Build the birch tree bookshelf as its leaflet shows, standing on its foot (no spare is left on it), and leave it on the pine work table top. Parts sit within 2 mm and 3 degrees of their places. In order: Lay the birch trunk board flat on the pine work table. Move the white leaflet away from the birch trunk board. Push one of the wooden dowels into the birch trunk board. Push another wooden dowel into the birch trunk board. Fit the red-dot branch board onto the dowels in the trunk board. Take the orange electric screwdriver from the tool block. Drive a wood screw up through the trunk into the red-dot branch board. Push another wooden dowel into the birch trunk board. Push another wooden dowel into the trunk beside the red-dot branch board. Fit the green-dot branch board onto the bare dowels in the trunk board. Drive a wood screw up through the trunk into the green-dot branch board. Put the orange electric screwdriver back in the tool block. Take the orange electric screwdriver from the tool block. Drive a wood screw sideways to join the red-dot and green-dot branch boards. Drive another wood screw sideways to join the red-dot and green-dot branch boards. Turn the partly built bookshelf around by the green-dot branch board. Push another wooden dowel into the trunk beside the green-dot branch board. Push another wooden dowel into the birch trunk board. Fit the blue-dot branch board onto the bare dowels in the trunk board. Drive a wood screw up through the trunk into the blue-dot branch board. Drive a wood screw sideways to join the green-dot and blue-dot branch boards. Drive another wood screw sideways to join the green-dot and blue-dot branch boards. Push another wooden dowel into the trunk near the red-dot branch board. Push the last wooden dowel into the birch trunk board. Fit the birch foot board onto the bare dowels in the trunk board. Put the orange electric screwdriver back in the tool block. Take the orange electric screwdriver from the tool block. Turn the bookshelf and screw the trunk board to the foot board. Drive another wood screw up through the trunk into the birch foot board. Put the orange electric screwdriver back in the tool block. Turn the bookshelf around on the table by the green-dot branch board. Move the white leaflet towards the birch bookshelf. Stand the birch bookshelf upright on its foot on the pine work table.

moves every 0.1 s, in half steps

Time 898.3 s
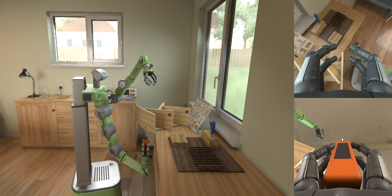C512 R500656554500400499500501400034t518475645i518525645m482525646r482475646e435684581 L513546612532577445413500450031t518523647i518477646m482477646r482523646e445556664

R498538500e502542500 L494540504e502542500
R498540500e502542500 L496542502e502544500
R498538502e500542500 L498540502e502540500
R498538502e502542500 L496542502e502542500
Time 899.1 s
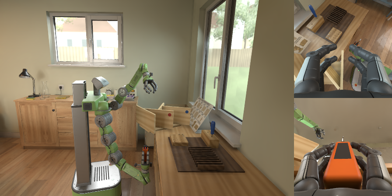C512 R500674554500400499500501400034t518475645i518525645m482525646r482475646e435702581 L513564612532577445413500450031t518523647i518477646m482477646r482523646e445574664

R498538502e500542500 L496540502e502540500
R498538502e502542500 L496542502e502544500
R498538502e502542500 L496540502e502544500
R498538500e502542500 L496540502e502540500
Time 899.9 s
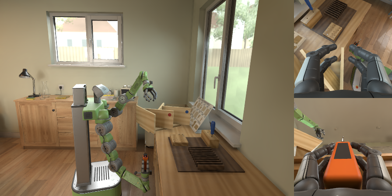C512 R500692554500400499500501400034t518475645i518525645m482525646r482475646e435720581 L513582612532577445413500450031t518523647i518477646m482477646r482523646e445591664

R498536502e500542500 L496540502e502542500
R498540500e502542500 L496542502e502546500
R498540500e502542498 L496542502e502544500
R498540500e502542500 L496542502e500544500
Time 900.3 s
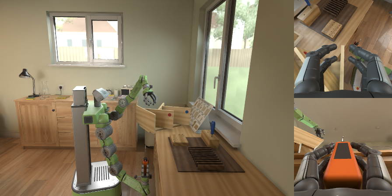C512 R500701554500400499500501400034t518475645i518525645m482525646r482475646e436729581 L513591612532577445413500450031t518523647i518477646m482477646r482523646e445601664

R498536502e500542500 L496540502e500540500
R498536502e500542500 L496538502e502540500
R498538500e502542500 L498540502e502542500
R500536500e500542500 L498538502e502540500
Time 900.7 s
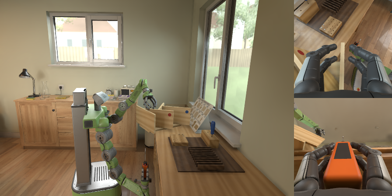C512 R500710554500400499500501400034t518475645i518525645m482525646r482475646e435738581 L513600612532577445413500450031t518523647i518477646m482477646r482523646e445609664

R500530500e498544502 L496534502e500534500
R498522502e496538502 L496524502e498524500
R498514502e496526502 L496516502e500516500
L496506502
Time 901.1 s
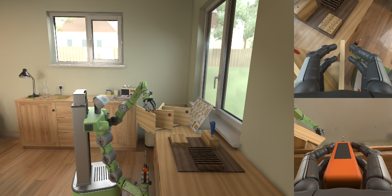C512 R500714554500400499500501400034t518475645i518525645m482525646r482475646e435746581 L513605612532577445413500450031t518523647i518477646m482477646r482523646e445614664

hold
hold
hold
R502498504 L498502500
R518494516 L500508498
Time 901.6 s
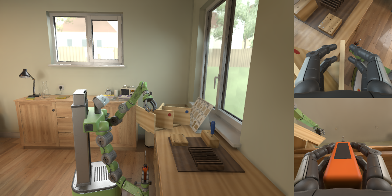C512 R501714554500400499500501400034t518475645i518525645m482525646r482475646e435746581 L513605612532577445413500450031t518523647i518477646m482477646r482523646e445615664

R536488532 L504514494
R550476552 L506520492
R554470568498500500500 L504522490
R546472584 L502522492
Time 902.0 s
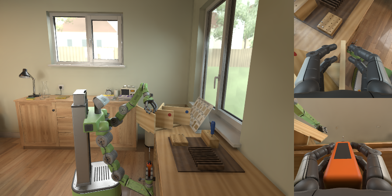C512 R509712562500400499500501400034t518475645i518525645m482525646r482475646e441744583 L514608610532577445413500450031t518523647i518477646m482477646r482523646e446619663

R534480596 L500522494
R520492602 L500524496
R510502606 L500524496
R500510608 L500522496
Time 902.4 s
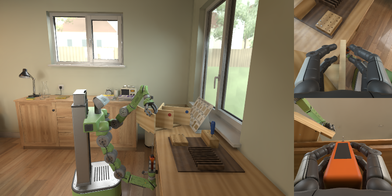C512 R515710585500400499500501400034t518475645i518525645m482525646r482475646e444743589 L515614608532577445413500450031t518523647i518477646m482477646r482523646e448624661

R492510608 L500518496
R484510608 L500512498
R476508604 L498506498t500497500i500502500m500502500r500498500
R472506594496500500500 L498502500t500495500i500504500m500504500r500496500
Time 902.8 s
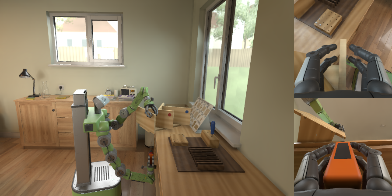C512 R512712608500400499500501400034t518475645i518525645m482525646r482475646e443743596 L515617607532577445413500450030t518523647i518477646m482477646r482523646e448627661

R474500580 Li500504500m500504500
R480496556 Lt500495500i500504500m500504500r500496500
R486490534 Lt500495500i500504500m500504500r500496500
R494488516 Lt500495500i500504500m500504500r500496500
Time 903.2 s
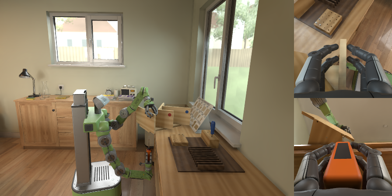C512 R508712620500400500500500400034t518475645i518525645m482525646r482475646e440744599 L515617607532577445413500450019t518516647i518482646m482482646r482518646e448627661

R498490506 Lt500495500i500504500m500504500r500496500
R498494500 Lt500495500i500504500m500504500r500496500
Lt500501500i500504500m500504500r500496500
L498502502i500500501m500499500r500496500
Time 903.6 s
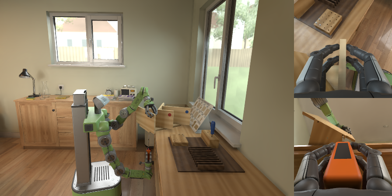C512 R508711621500400500500500400034t518475645i518525645m482525646r482475646e440744599 L515617607532577445413500450013t518513647i518485647m482485647r482514646e448627661

L498506502t500501499i500499500m500499500r500498500
L498506502t500483493i500521491m500521491r500480491
L498506500t500469484i500539475m500540476r500463476
L498504502t500462474i500549460m500549460r500452460
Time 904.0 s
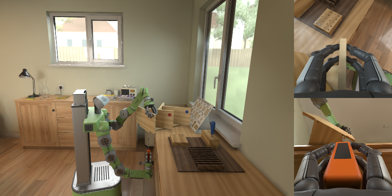C512 R508711621500400500500500400034t518475645i518525645m482525646r482475646e440744599 L515618607532577445413500450009t518512646i518487646m482487646r482512646e448628661

L498504502t500464475i500548461m500548461r500454462
L498504502
Lm500548462r500455463
hold
